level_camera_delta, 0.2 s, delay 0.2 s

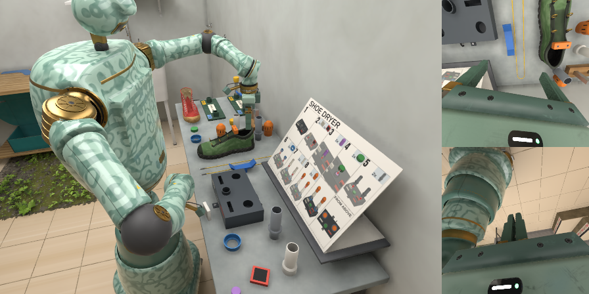R -218 728 562, -34 94 -8, 23 0 -97, 4. L 85 525 957, 0 100 0, 8 0 100, 110. Base. Camera 772, -3 57 82, 100 5 0

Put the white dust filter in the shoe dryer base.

R500499500500500500538 L500500500
